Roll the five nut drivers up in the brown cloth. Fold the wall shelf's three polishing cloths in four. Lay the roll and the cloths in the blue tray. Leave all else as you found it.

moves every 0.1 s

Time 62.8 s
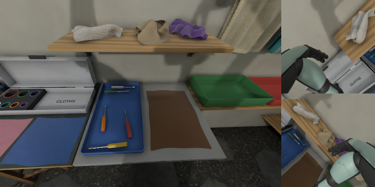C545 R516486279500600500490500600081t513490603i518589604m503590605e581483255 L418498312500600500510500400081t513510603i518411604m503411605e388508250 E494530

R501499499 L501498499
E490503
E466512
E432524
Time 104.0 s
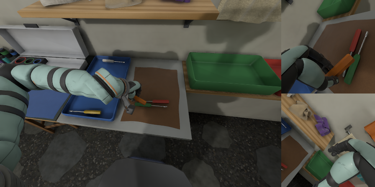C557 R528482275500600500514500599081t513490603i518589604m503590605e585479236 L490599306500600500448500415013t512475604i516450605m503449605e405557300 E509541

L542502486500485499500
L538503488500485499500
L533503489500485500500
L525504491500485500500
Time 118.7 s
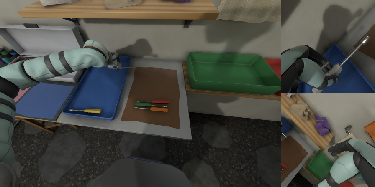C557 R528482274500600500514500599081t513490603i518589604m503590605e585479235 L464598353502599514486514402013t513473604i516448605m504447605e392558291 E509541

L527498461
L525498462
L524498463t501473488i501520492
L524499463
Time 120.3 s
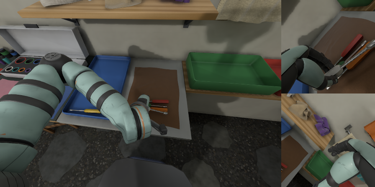C557 R528482275500600500514500599081t513490603i518589604m503590605e584479236 L498606297502599514487514402013t511473604i518449605m504446605e432557308 E509541

L500519499
L500515499t506472488
L499507499
hold
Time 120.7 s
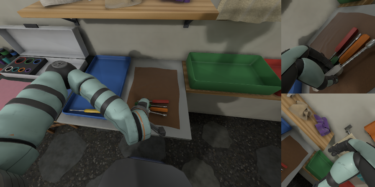C557 R528482275500600500514500599081t513490603i518589604m503590605e585479236 L498612297502599514487514402013t511473604i518449605m504447605e431563307 E509541

hold
hold
Lt506471487
hold
L499498499
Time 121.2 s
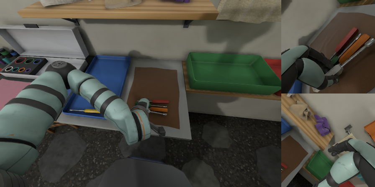C557 R528482275500600500514500599081t513490603i518589604m503590605e585479236 L498612297502599514487514402013t512474604i518449605m504447605e431563307 E509541

hold
hold
Lt504475490i499515494m500508497
Lt502489497i499506498m500503499
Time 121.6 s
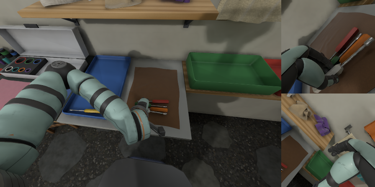C557 R528482275500600500514500599081t513490603i518589604m503590605e585479236 L498612297502599514487514402013t513474604i519449605m504447605e431563307 E509541

Lt500501500i500499500m500499500
Lm500499500
Lt500501500i500499500m500498500
Lt500501500i500498500m500498500
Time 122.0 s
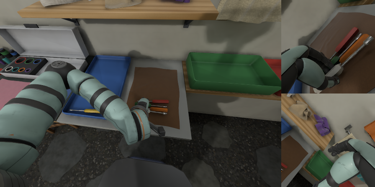C557 R528482275500600500514500599081t513490603i518589604m503590605e585479236 L498612297502599514487514402018t513476605i519447605m504446605e431563307 E509541

Lt500504500i500496500m500496500
Lt500507499i500493500m500494500
Lt500505500i499494500m500496500
hold
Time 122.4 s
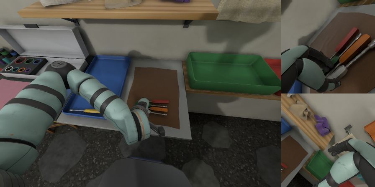C557 R528482275500600500514500599081t513490603i518589604m503590605e585479236 L498612297502599514487514402029t513481604i518441605m504440605e431563307 E509541

hold
hold
L499492499m499499500
L499486499
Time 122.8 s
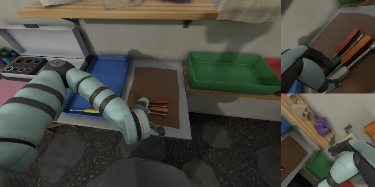C557 R528482275500600500514500599081t513490603i518589604m503590605e585479236 L497610297502599514487514402031t513482605i518439605m504439605e431562307 E509541

L499481498
L498479499499500500500
L494480502497499500500
L489482506495499500500e480493497
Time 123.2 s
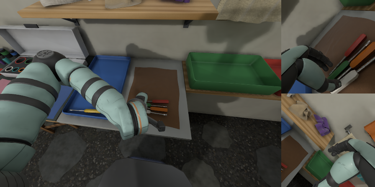C557 R528482275500600500514500599081t513490603i518589604m503590605e584479236 L495602298502599511487511401031t513482605i518439605m503439605e429555308 E509541

L483484512495499501500e470500495
L478487516495498501500e463503492
L474491517495498501500
L474493518496499501500
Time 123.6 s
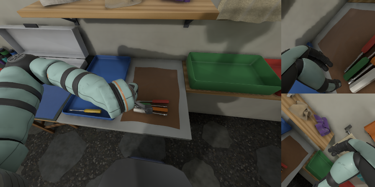C557 R528482274500600500514500599081t513490603i518589604m503590605e585479235 L485597305500600502489502401031t513482605i518439605m503439605e414554304 E509541

L478496515497500500500
L484498511498500500500
L491498506
hold
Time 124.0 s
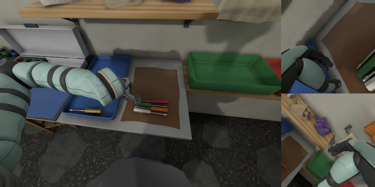C557 R528482274500600500514500599081t513490603i518589604m503590605e585479236 L480597310500600500489500401031t513482605i518439605m503439605e403555299 E509541

hold
hold
hold
L500499499
B496500500
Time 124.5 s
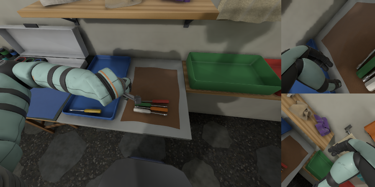C557 R528482274500600500514500599081t513490603i518589604m503590605e585479236 L480597310500600500489500401031t513482605i518439605m503439605e403556299 E509541

B483500500
B469500500
B462500500
B465500500
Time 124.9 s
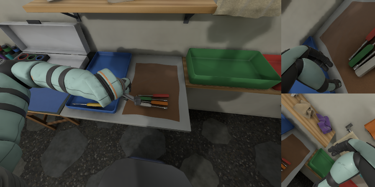C557 R528482273500600500514500599081t513490603i518589604m503590605e584479234 L479596308500600500490500401031t513482605i518439605m503439605e403555298 E509541

B477500500
hold
hold
hold
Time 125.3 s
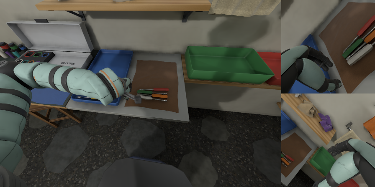C557 R528483275500600500514500599081t513490603i518589604m503590605e585480237 L480597310500600500490500401031t513482605i518439605m503439605e404556300 E509541

hold
hold
hold
hold
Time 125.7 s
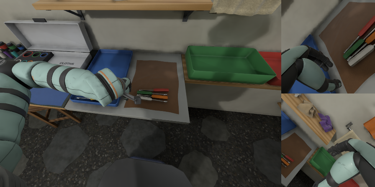C557 R528482274500600500514500599081t513490603i518589604m503590605e585479236 L480596310500600500489500401031t513482605i518439605m503439605e403555300 E509541

hold
hold
hold
L494498499500500500500
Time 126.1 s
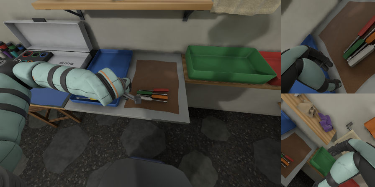C557 R528482275500600499514501599081t513490603i518589604m503590605e585479235 L480597309500600499490500401031t513482605i518439605m503439605e403555299 E509541

L487498500499500500500
L479498503498500500500
L474499505498500500500
L470500506498499501500
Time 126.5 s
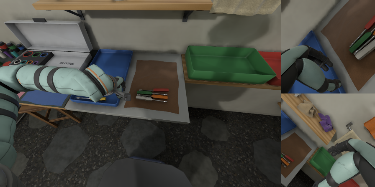C557 R528482274500600500514500599081t513490603i518589604m503590605e585479236 L471597311500600497489497401031t513482605i518439605m503439605e394555293 E509541

L468500506497499501500
L468499505497499500500
L469499505497499501500
L469500505497500501500
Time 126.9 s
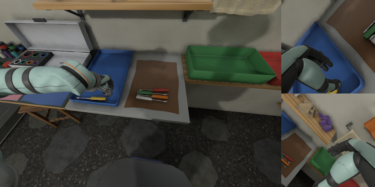C557 R528482274500600500514500599081t513490603i518589604m503590605e585479236 L457597314500600492491492401031t513482605i518439605m503439605e381551281 E509541

L470501505497500500500
L471501504497499500500
L472503504497499501500
L474507503497499501500
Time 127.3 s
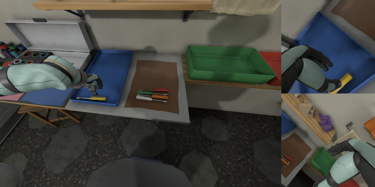C557 R528482275500600500514500599081t513490603i518589604m503590605e585479236 L444599316499599488491488401031t513482605i518439605m503439605e373545269 E509541

L478511503496499501500
L484511502497499501500
L489508501498499500500
L494503500
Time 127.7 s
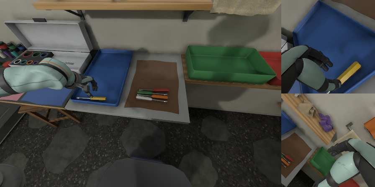C557 R528482275500600500514500599081t513490603i518589604m503590605e585479236 L436604317499599483493483402031t513482605i518439605m503439605e371543264 E509541

hold
hold
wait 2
L501499499
L502499499
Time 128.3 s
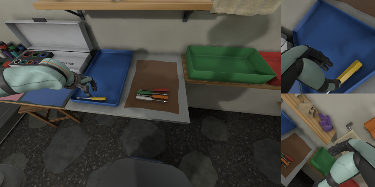C557 R528482275500600500514500599081t513490603i518589604m503590605e585479236 L435604318499598483493483402031t513482605i518439605m503439605e370543264 E509541

hold
hold
hold
L500499499
L500502499
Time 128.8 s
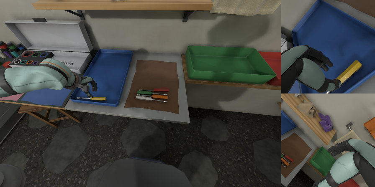C557 R528482275500600500514500599081t513490603i518589604m503590605e585479236 L436604318499598483493483402031t513482605i518439605m503439605e370543264 E509541

L500504499
L500504499
L500504499
L500504499
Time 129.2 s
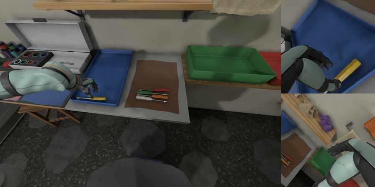C557 R528482275500600500514500599081t513490603i518589604m503590605e585479236 L435607318499598483493483402031t513482605i518439605m503439605e370545265 E509541

L500503499
L501503500500500501500
L501504500
L501504500
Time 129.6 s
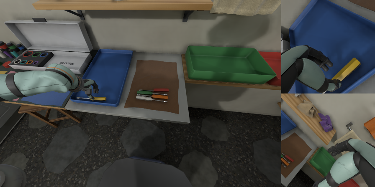C557 R528482275500600500514500599081t513490603i518589604m503590605e585479236 L435610318498598483493482402031t513482605i518439605m503439605e371546265 E509541

L501504500
L500503500
L500503501
L501503502
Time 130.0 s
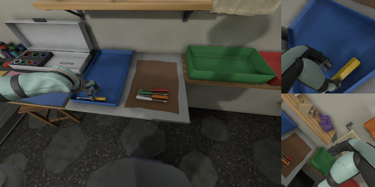C557 R528482275500600500514500599081t513490603i518589604m503590605e585479236 L435612319498598483493483402031t513482605i518439605m503439605e371548266 E509541

L501503503
L501502503
L501500502
hold
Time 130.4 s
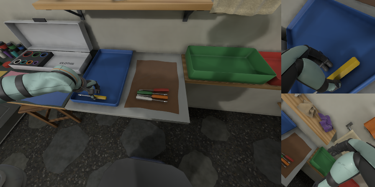C557 R528482275500600500514500599081t513490603i518589604m503590605e585479236 L435613320498598482493482402031t513483605i518439605m503439605e371550267 E509541

hold
Lt500496500i500502500m500502500
Lt500494500i500505500m500504500
Lt500494500i500505500m500504500
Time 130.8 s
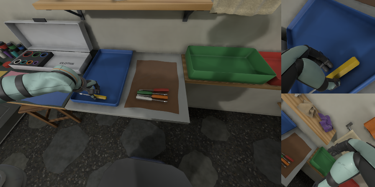C557 R528482275500600500514500599081t513490603i518589604m503590605e585479236 L435613320498598483493483402024t513479605i518442605m503442605e371550267 E509541

Lt500494500i500505500m500504500
Lt500495500i500505500m500504500
Lt500495499i500505500m500504500
Lt500499499i500505500m500499500
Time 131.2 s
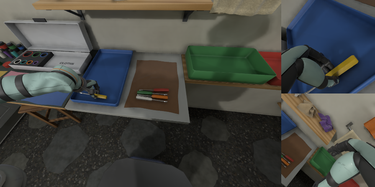C557 R528482275500600500514500599081t513490603i518589604m503590605e585479236 L435613320498598483493483402016t513475605i518447606m503445605e371550267 E509541

Lt500494498i500503499m500501499
Lt501483494i500509496m501505498
Lt503473489i499516493m501509497
Lt504471487i499518492m500510496
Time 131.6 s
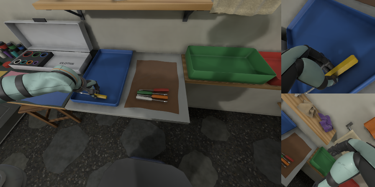C557 R528482275500600500514500599081t513490603i518589604m503590605e585479236 L435613320498598483493483402013t513472604i518448605m504446605e371550267 E509541

Li499518492
Lt503473488
hold
hold
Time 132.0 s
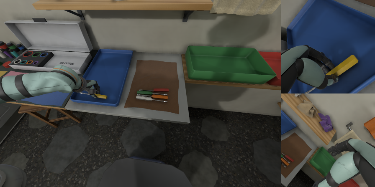C557 R528482275500600500514500599081t513490603i518589604m503590605e585479236 L435613320498598483493483402012t513472604i519449605m503446604e371550267 E509541

L501492499
L501483499
L501477499t503479490i498512495m501507498
L503475500t503489495i498509497
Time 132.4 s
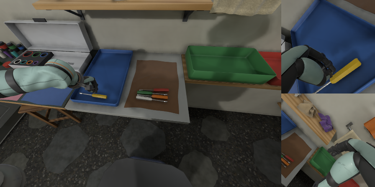C557 R528482275500600500514500599081t513490603i518589604m503590605e585479236 L436607320498598483493483402000t511457599i519456602m503453602e371546267 E509541

L508479501501500500500t504490495m501503500
L509488500t501509506i499497503m500500503
L505495500t502507505i500499502m500501502
Lt502504503i500501501m500502501
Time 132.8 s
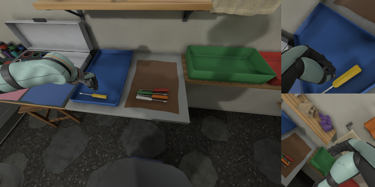C557 R528482275500600500514500599081t513490603i518589604m503590605e585479236 L438601321498599483493483402000t512464604i518454605m504453605e372545268 E509541

Lt501500501i500505500m500504500
Lt500502500i500502500m500500501
Lt500509500i500492500m500494500
L500499499501501500500t501514500i500487500m500489500
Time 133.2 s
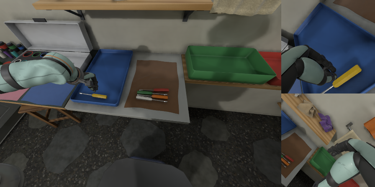C557 R528482275500600500514500599081t513490603i518589604m503590605e585479236 L438602321498599484493484402004t512469604i518452606m504451605e372545268 E509541

L498500499503502500500t501515500i500485500m500486500
L498500498503502500500
L498501498503502499500t500506500
L498503499504503499500
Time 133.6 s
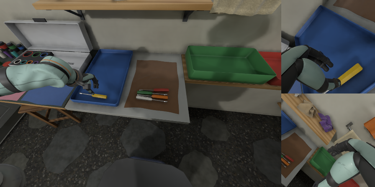C557 R528482275500600500514500599081t513490603i518589604m503590605e585479236 L437602321499599488490487401028t513481605i518440606m504440605e371545266 E509541

L498505499504503500500
L497506499504503500500
L498506498505503499500
L499507498504503499500
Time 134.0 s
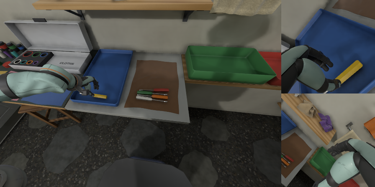C557 R528482275500600500514500599081t513490603i518589604m503590605e585479236 L436606321499600495485495401030t513482605i518440606m504439605e370544263 E509541

L499508498503502500500
L499509498502501500500
L500509498501501500500
L500510499
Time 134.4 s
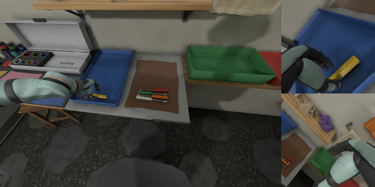C557 R528482275500600500514500599081t513490603i518589604m503590605e585479236 L435611321499600497483497402030t513482605i518440606m504439605e369546262 E509541

L500509499
L500506499
L501503498
L501500498
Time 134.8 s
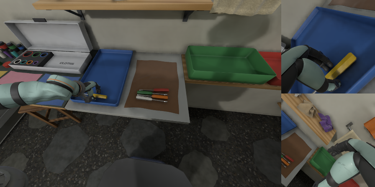C557 R528482275500600500514500599081t513490603i518589604m503590605e585479236 L435614321499600497483497402030t513482605i518440606m504439605e369548263 E509541

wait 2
Lt500495500i500505500m500504500
Lt500494500i500506500m500505500
Lt500494500i500506500m500505500
Lt500495500i500506500m500505500
